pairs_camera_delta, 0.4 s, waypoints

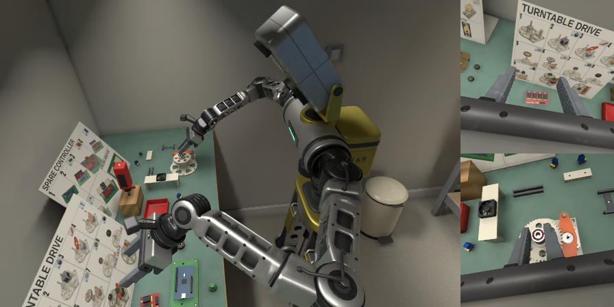R -224 -18 1341, -66 67 36, -17 -59 79, 21. L -222 244 643, -70 63 33, -17 -60 79, 66. Base. Camera 902, -6 -79 -61

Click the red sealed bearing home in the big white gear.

R: position x=+1 y=+7 z=+4 rotation rx=+0.2 ry=+0.3 rz=-0.4 grip=-21 | base forward=+0 left=+0 turn_left=+0.0
